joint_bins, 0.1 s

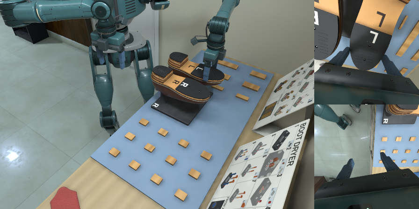R joints 101 24 -88 100 -79 94 111, 423 -52 279, 1 0 -100, 56 83 0, 78. L joints 99 69 -104 106 -88 84 84, 428 354 179, 0 0 -100, -75 67 0, 95. Torso joints 427. Base. Camera 1188 -39 786, -70 15 -70, 21 98 0

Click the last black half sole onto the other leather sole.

128 129 128 129 128 128 128 181 130 128 130 130 129 131 129 195 128 128 128 128
